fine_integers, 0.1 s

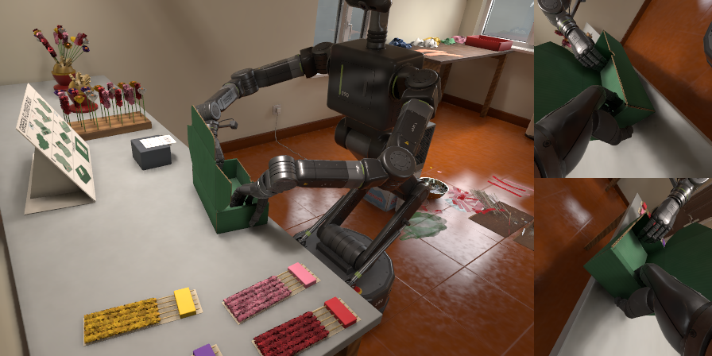R 587 -137 784, 25 -2 -97, 10 99 0, 3, tips 17 39 123, 21 57 124, 5 56 123, -12 55 121, -27 55 109. L 606 133 790, 26 -2 -97, 11 99 1, 29, tips 15 -25 124, 21 -69 126, 4 -69 125, -12 -70 122, -28 -72 109. Base. Camera 1107 874 1439, -52 -69 -50, -82 57 6
58724,-13656,78377,1500,28849,-119,273,1740,3875,12304,2102,5698,12431,486,5597,12344,-1218,5531,12052,-2727,5496,10859,60559,13289,79030,1529,28743,-123,2892,1502,-2535,12437,2101,-6917,12571,425,-6938,12526,-1232,-7036,12190,-2754,-7232,10944,0,0,0

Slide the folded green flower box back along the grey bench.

58700,-13613,78389,1520,28857,-110,0,2071,7521,10127,1968,3572,11401,501,4573,11833,-1152,5289,11930,-2711,5458,10847,60528,13321,78957,1515,28749,-117,2443,1502,-2835,12337,2095,-6631,12552,425,-6838,12426,-1232,-6736,12190,-2754,-6933,10944,5,-9,-1
